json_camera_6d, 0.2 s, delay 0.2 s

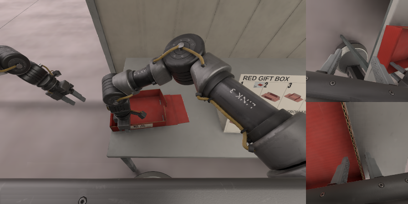R -126 121 657, 0 58 82, 11 81 -57, 36. L -385 -5 670, 43 52 74, 90 -24 -35, 66. Base. Head 0 55. Camera 1447, 0 -57 -82
{"right": {"position": [-0.126, 0.121, 0.657], "rotation": [0.994, -0.084, 0.065, 0.106, 0.814, -0.572], "gripper": 0.036}, "left": {"position": [-0.385, -0.005, 0.670], "rotation": [0.006, -0.821, 0.571, 0.905, -0.239, -0.352], "gripper": 0.066}, "base": [0.000, 0.000, 0.000], "head": [-0.001, 0.959]}

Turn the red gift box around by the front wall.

{"right": {"position": [-0.126, 0.122, 0.657], "rotation": [0.994, -0.084, 0.065, 0.106, 0.814, -0.571], "gripper": 0.000}, "left": {"position": [-0.385, -0.004, 0.669], "rotation": [0.006, -0.821, 0.571, 0.905, -0.238, -0.352], "gripper": 0.066}, "base": [0.000, 0.000, 0.001], "head": [-0.002, 0.959]}
